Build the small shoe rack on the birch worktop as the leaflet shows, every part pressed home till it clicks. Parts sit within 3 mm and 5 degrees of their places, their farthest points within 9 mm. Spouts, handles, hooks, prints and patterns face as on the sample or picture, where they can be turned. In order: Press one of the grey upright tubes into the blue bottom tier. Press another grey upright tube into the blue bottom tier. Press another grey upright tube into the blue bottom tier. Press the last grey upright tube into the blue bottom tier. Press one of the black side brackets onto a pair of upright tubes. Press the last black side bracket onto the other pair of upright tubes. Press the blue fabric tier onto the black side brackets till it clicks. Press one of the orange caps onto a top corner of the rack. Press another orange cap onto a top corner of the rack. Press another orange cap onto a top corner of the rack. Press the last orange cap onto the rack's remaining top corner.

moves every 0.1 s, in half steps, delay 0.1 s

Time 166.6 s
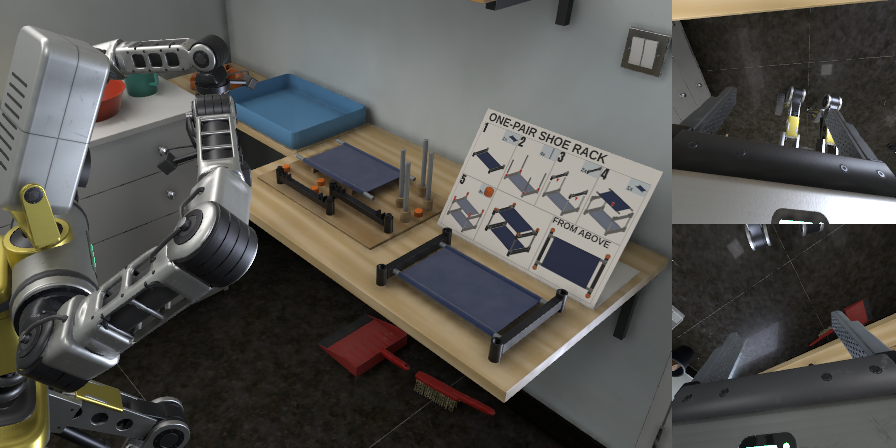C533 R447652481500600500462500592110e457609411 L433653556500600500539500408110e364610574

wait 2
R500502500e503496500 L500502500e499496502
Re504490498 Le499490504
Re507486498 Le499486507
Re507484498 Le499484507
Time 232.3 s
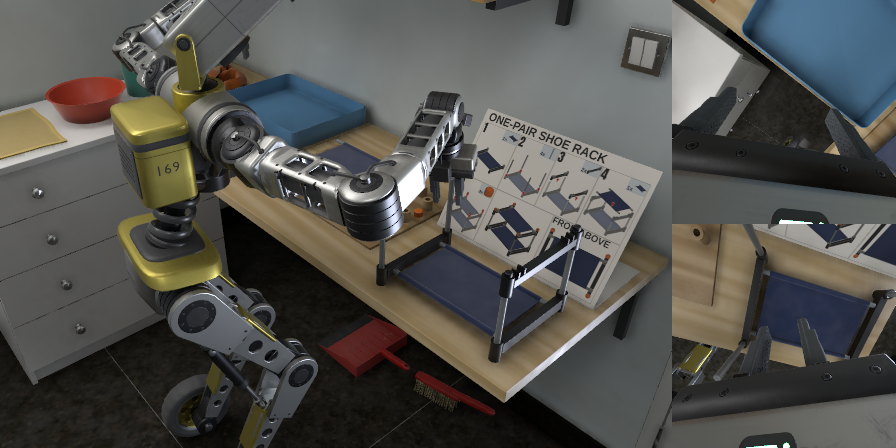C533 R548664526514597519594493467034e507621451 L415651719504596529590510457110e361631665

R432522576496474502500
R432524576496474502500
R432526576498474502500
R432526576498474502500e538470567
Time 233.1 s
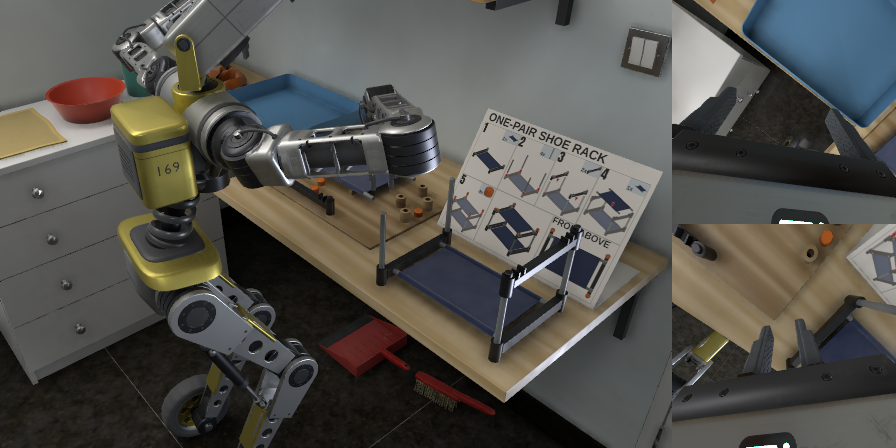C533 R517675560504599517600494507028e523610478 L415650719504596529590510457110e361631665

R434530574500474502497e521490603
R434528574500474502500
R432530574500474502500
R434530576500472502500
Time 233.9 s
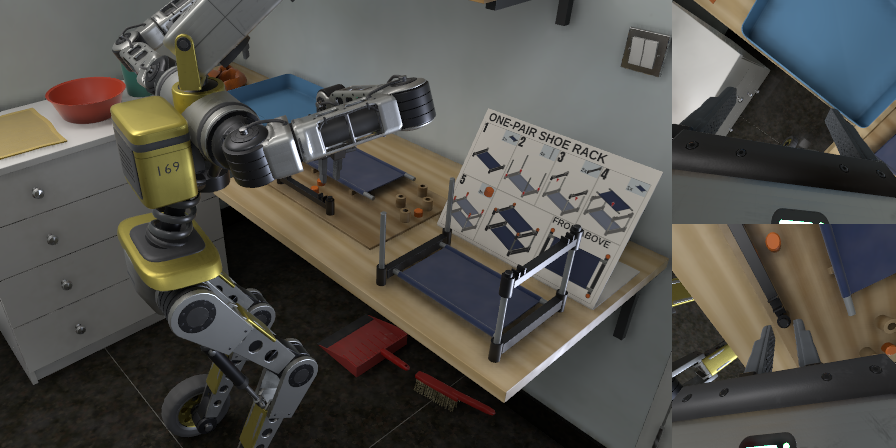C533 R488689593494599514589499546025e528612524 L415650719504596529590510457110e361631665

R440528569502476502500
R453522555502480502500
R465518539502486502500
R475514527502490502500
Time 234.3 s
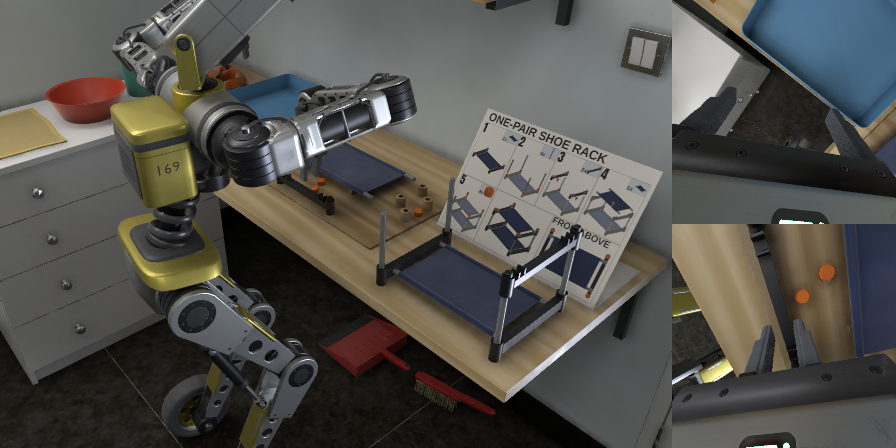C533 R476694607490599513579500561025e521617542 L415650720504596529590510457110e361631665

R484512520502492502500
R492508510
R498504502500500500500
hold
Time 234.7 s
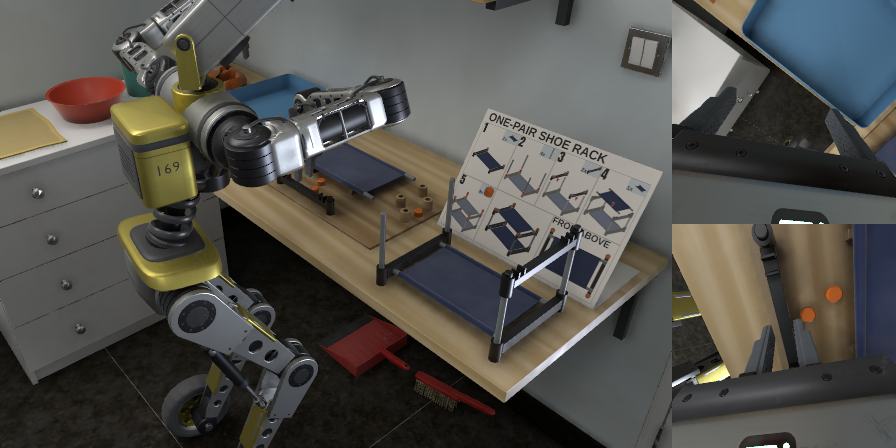C533 R473697610489598513577500564025e519620547 L415650719504596529590510457110e361631665

hold
R500514498
R500532498
R500544500
R500548500
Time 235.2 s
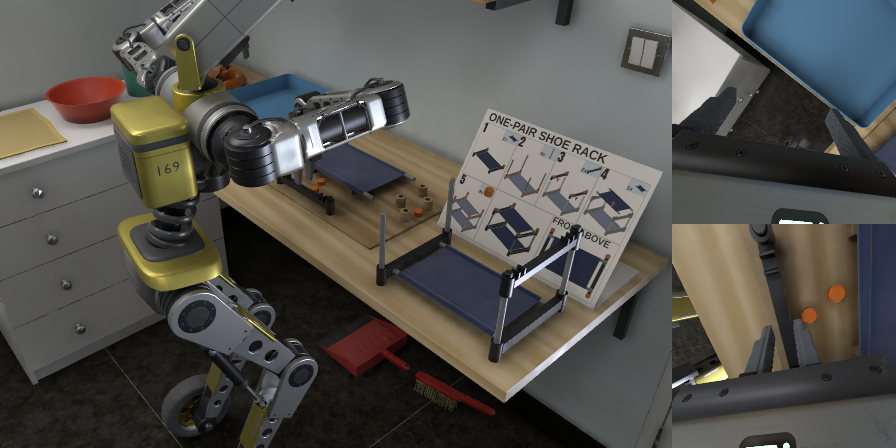C533 R473700610489598513577500564025e519622547 L415650719504596529590510457110e361631665

R500540500
R500528500
R500514500
hold
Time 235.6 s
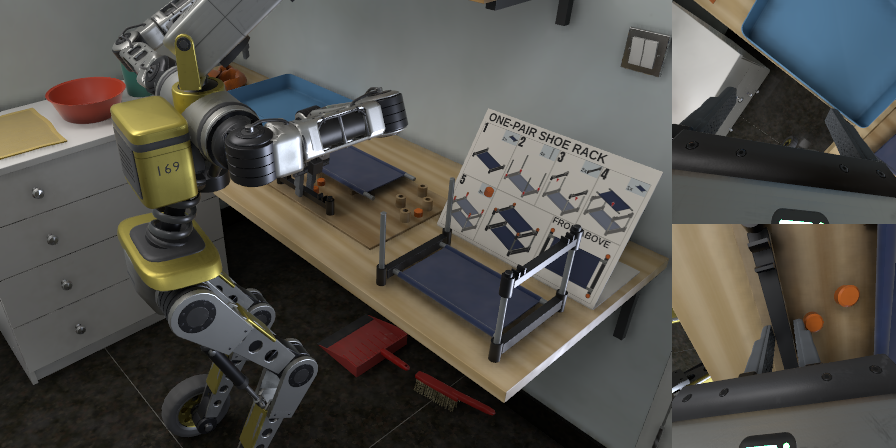C533 R473709610489598513577500564025e518627549 L415650719504596529590510457110e361631665

hold
R500498500500500500475
hold
hold
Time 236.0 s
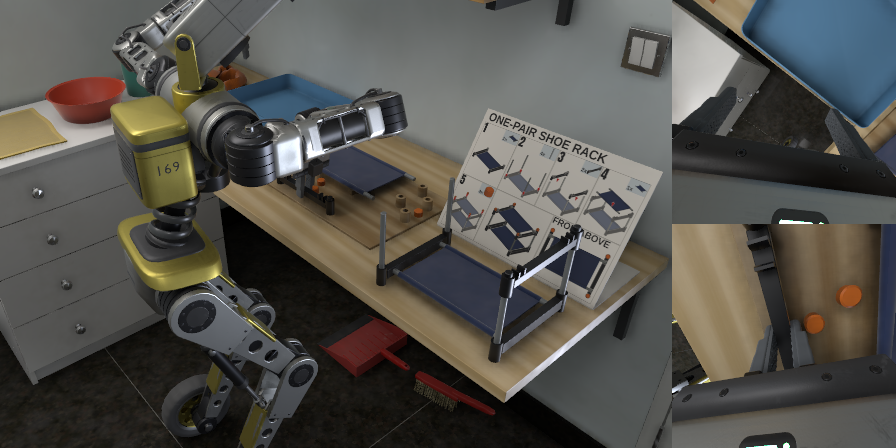C533 R473709610489598513577500564017e518628549 L415650719504596529590510457110e361631665

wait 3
R500486500
R502472498500502500500
R512460484498512500500
R527452471498524498500
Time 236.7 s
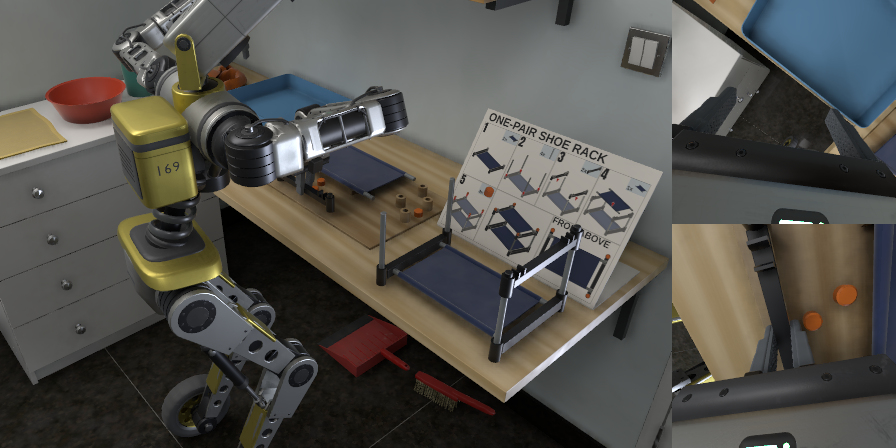C533 R473706610489598513577500564017e519626548 L415650719504596529590510457110e361631665

R539448459496532498500
R545450451496534500500e521454447
R549452447496536500500
R549456445496536500500
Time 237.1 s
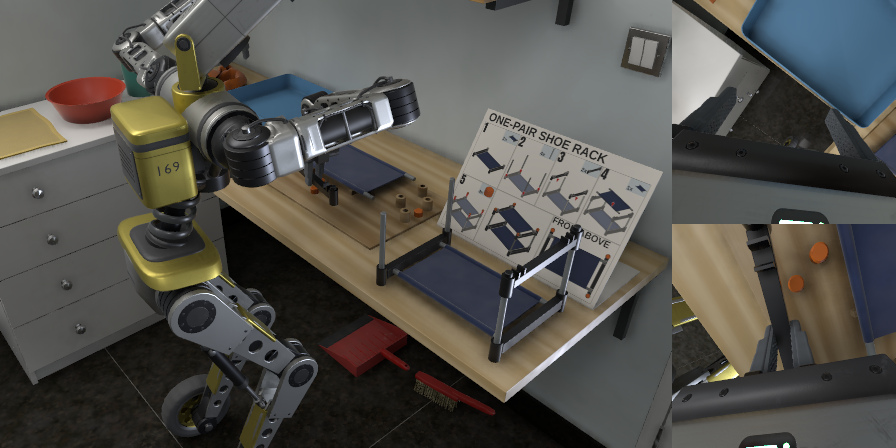C533 R481695602493599514589500545017e523617538 L415651719504596529590509457110e361631665

R549458443496536500500
R551458443496536500500
R551460443498536498500
R551462443498534498500
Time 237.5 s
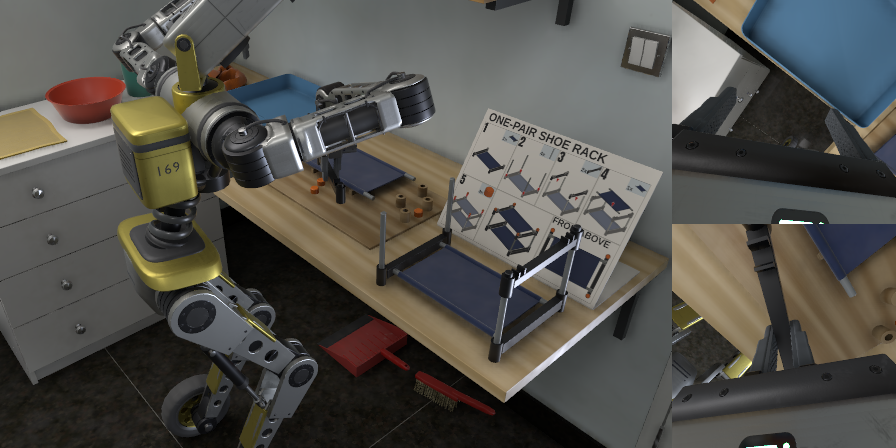C533 R492686589496599513598501519017e527609522 L415650719504596529590509457110e361631665

R553462443498534498500
R553462441498536498500e496478420
R553464441500536498500e490478420
R553466441500536500500
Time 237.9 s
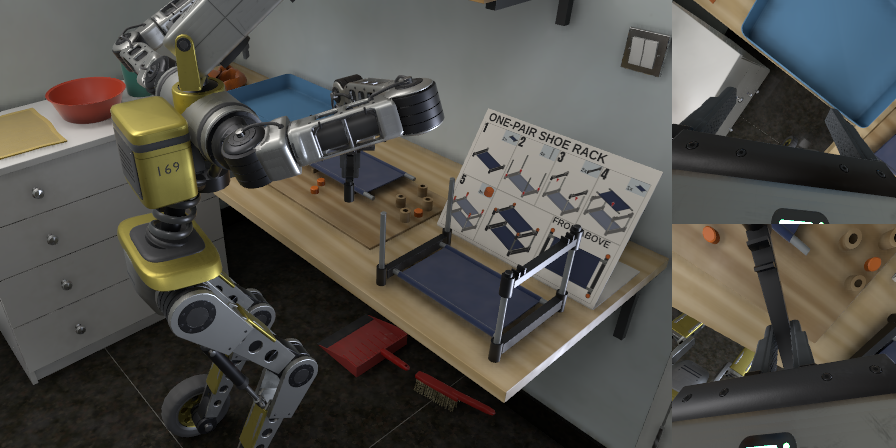C533 R504677576501599512600500491017e528605504 L415650719504596529590509457110e361631665

R553466441500536500500
R553466441500536498500
R554468439500536498500
R556470439500536498500
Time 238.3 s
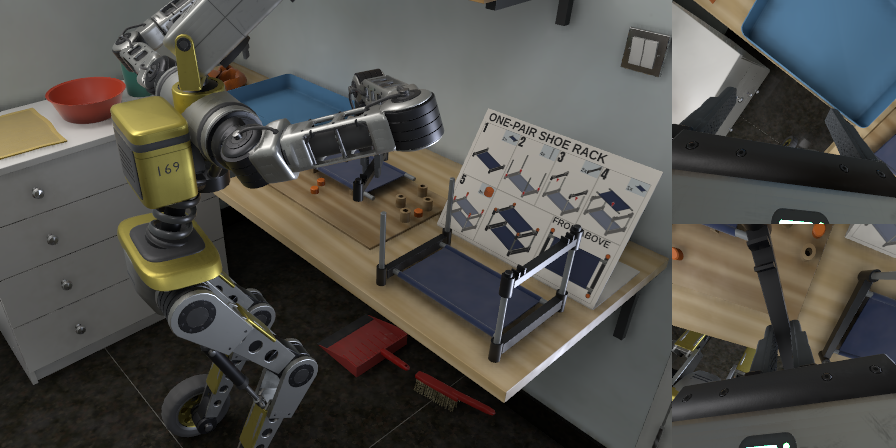C533 R515669563505599512593500464017e525604486 L415650719504596529590509457110e361631665

R556472439502536498500
R556474439502534498500
R553478443502532498500e473510445
R547482449502530498500
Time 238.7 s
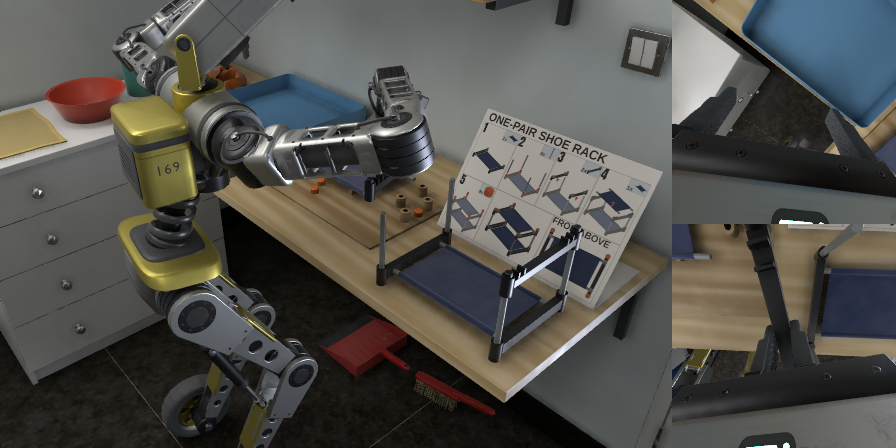C533 R528663550510599512580500440017e519607471 L415650719504596529590509457110e361631665

R537488461500524498500
R527496471500516500500
R518502480500512500500
R512504486500508498500
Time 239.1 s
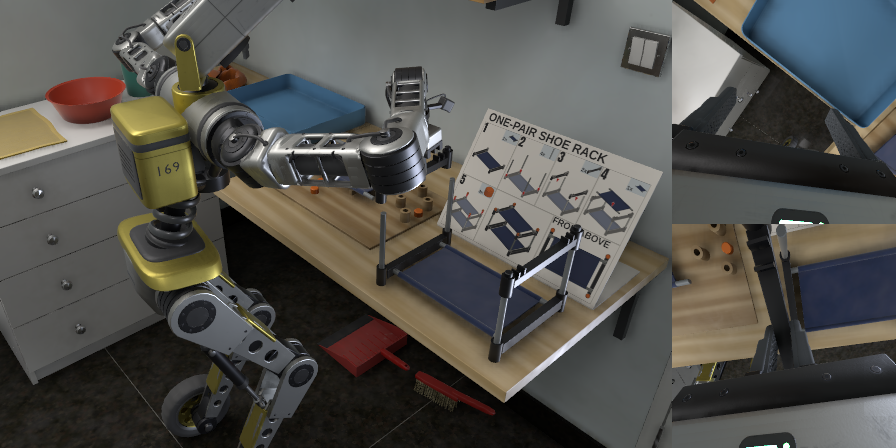C533 R536660540512599511568500427017e515609464 L415650719504596529590509457110e361631665

R506504492500504498500
hold
hold
hold
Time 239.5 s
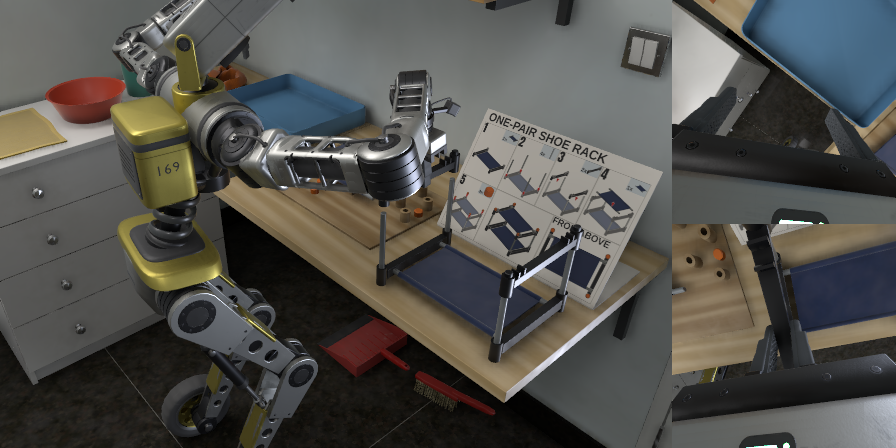C533 R538661538514598511565499424017e515611462 L415650719504596529590510457110e361631665

R500510500
R500518500502500500500
R500520500
R500518500
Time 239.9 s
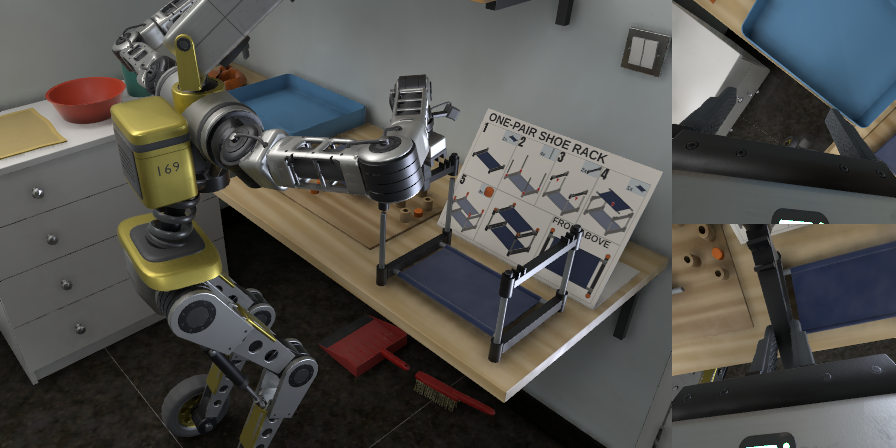C533 R538664538513598512565500424017e515611462 L415650719504596529590510457110e361631665

R500516500
R500516500
R500520500
R500524500
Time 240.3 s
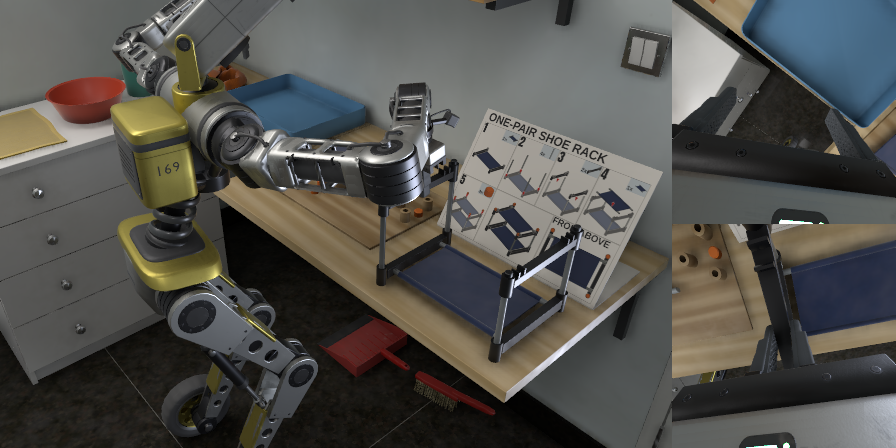C533 R538668539513598512565500424017e515613462 L415650719504596529590510457110e361631665

R500526500
R500522500
R500512500
R500506500
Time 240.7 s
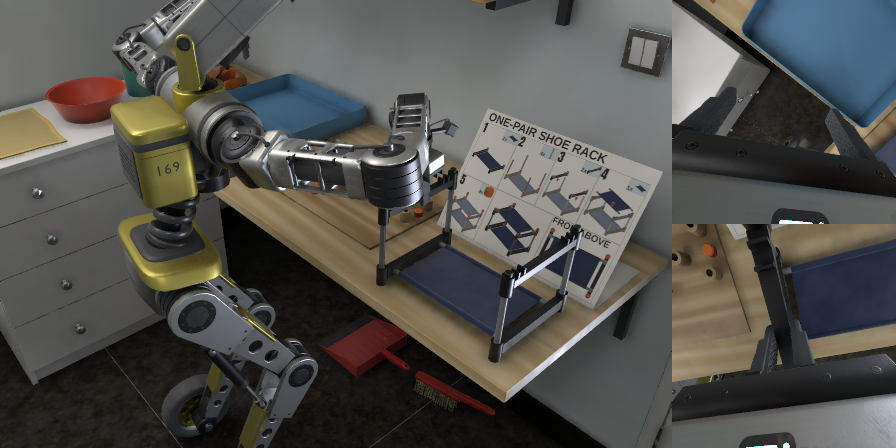C533 R538672539514598512565500424017e515614462 L415650719504596529590509457110e361631665

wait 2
R500514500
R500520500
R500528500
R500534498
R500534498
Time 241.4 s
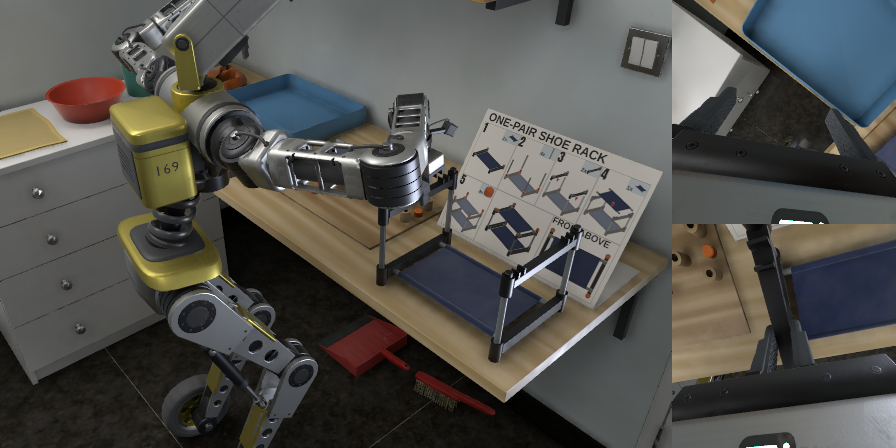C533 R538672539514598512565500424017e515614462 L415650719504596529590509457110e361631665

hold
hold
R500526500
R500518500
R500512500
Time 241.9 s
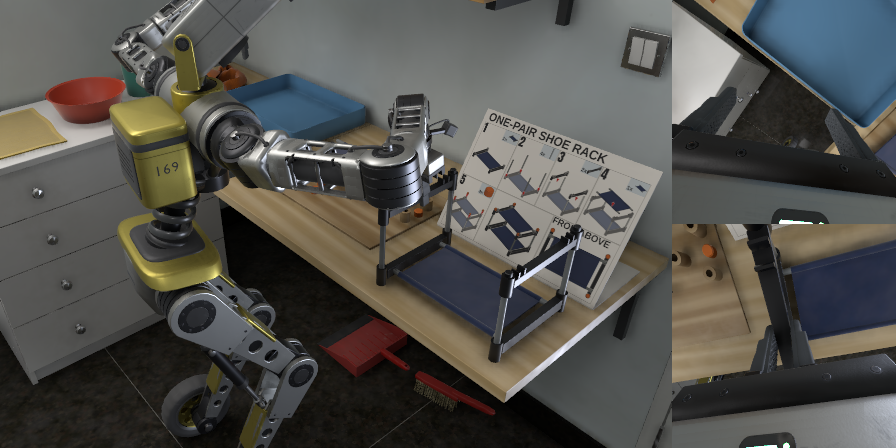C533 R538672539514598512565500424017e515615462 L415651719504596529590509457110e361631665

R500504500500500502517
R500502500
R500494500
R500478500e498486502
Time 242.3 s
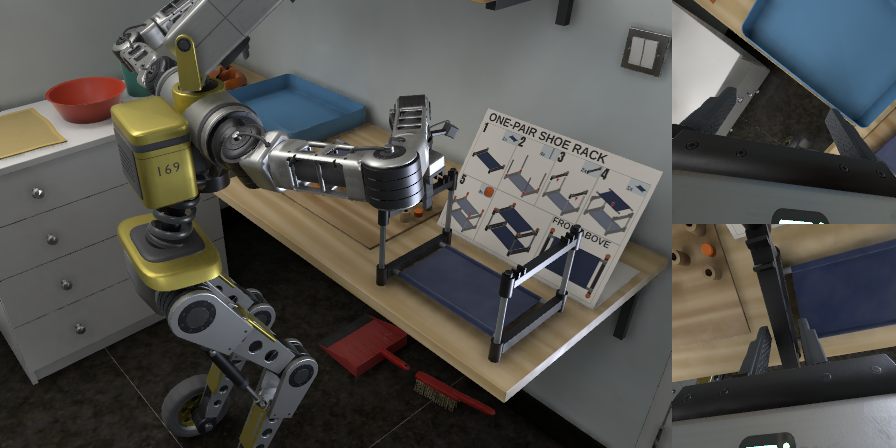C533 R538673539513598512565500424034e515615462 L415650719504596529590510457110e361631665

R500464502
R492452516498490498500
R483448534498480496500
R473460555498472492500
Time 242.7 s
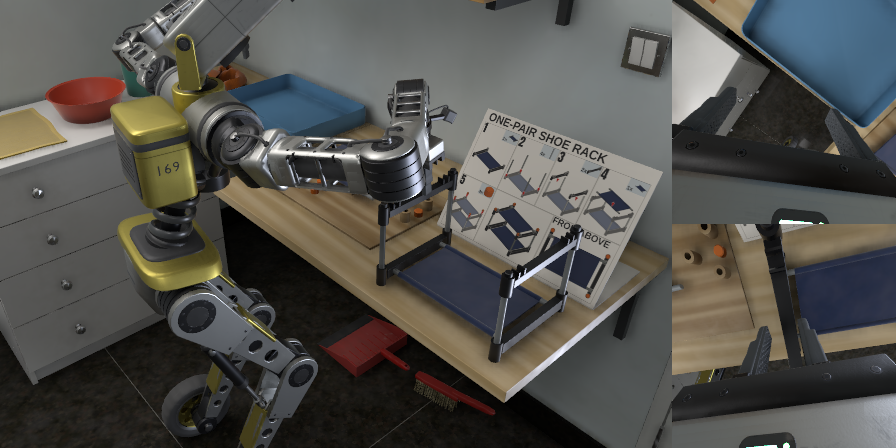C533 R537664541514598512569499427034e515612463 L415650719504595529590510457110e361631665

R464480573498466492500
R458498579498464492500e524462571
R458510579498464492500
R460516579498464490500
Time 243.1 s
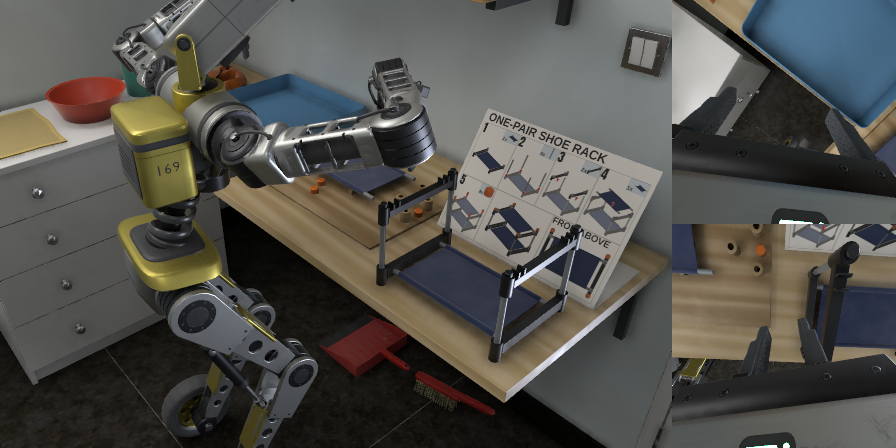C533 R529661557517598514585493447034e520604475 L415651719504596529590510457110e361631665

R462522579496466490497
R462526577496466490500
R462530575498464492500
R462532573498464492500e506494586
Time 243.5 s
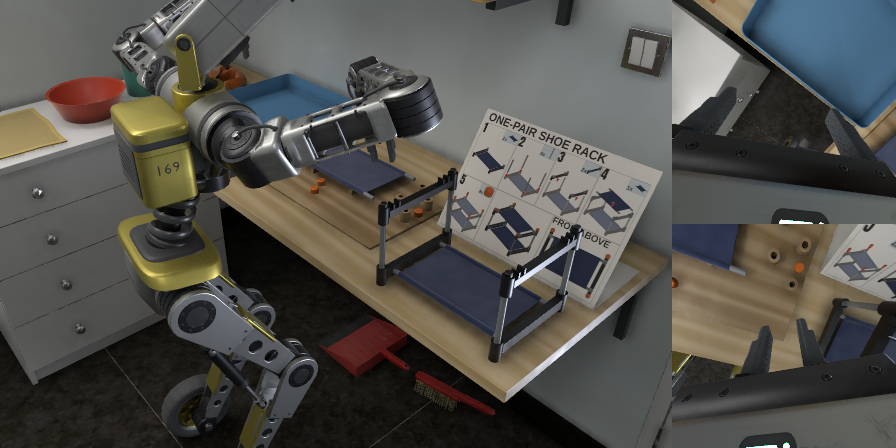C533 R520666574520597516595485472031e525600494 L415650720504596529590510457110e361631665

R462534573496466490497
R462534573496466488500
R464536573496466490500
R464538573496464490500
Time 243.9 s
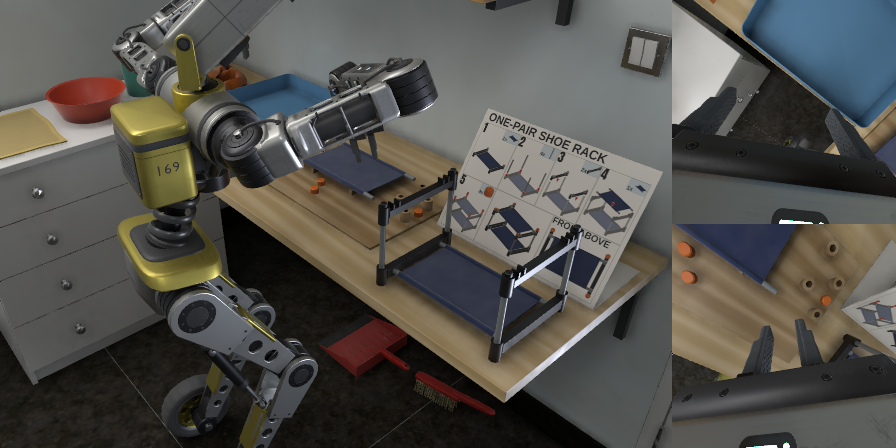C533 R512673590523595519597477498028e526600514 L415650720504596529590510457110e361631665

R462538571496464490496
R464540571494466488500
R464540571494466488500e472518583
R464540571494466488500e468520579
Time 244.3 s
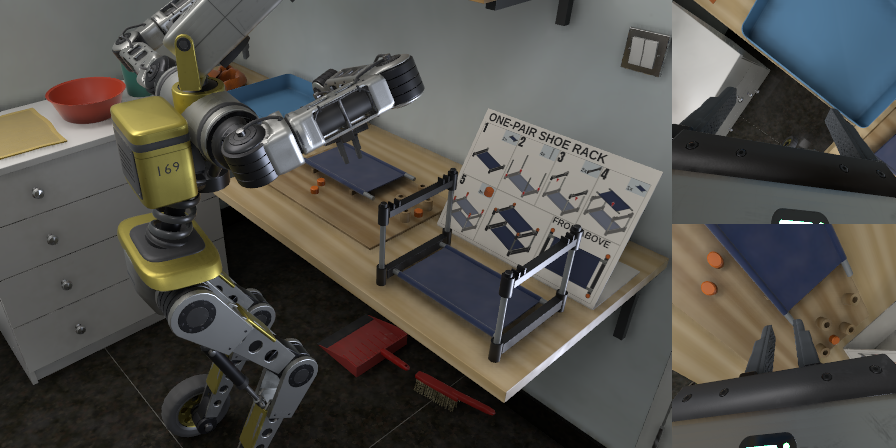C533 R504682606526594521592469525024e522604533 L415650719504596529590510457110e361631665

R464538569496466488500e464524575
R466538565496468488500
R468534561494472490500
R477528547496478492500
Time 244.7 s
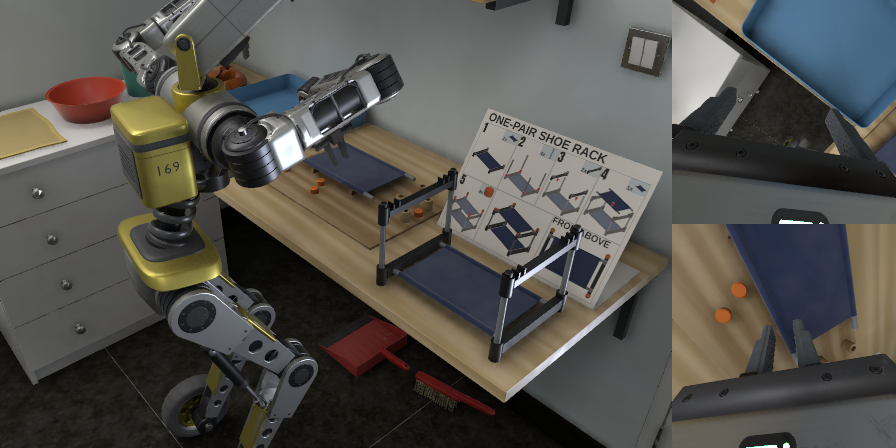C533 R496691621528593524579463548024e515609550 L415650719504596529590510457110e361631665

R485520532498484494500
R490516520498488496500
R492514514498492498500
R496508508500496498500
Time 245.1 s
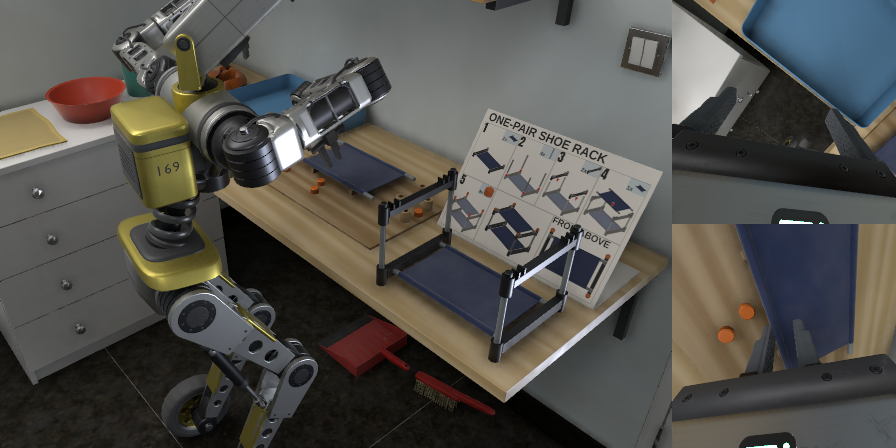C533 R492695628530592525571462558024e509614557 L415650719504596529590510457110e361631665

hold
R500500500
hold
R500502500
R500512500
